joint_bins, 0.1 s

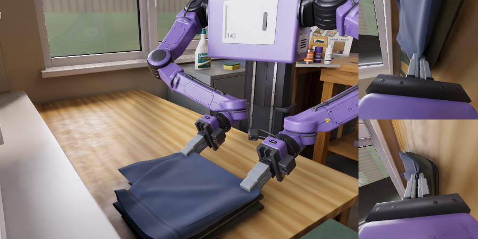R joints 54 7 76 87 -45 117 163, 506 15 829, 87 -23 -45, -43 12 -90, 8. L joints 49 61 88 105 -39 39 6, 564 230 829, 86 -23 -45, -43 12 -90, 7. Torso joints 797. Base. Camera 1101 455 1188, -74 -58 -33, -61 79 -2

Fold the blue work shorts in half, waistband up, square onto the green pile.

128 128 128 129 128 129 127 15 128 128 128 129 128 128 128 11 128 128 128 128
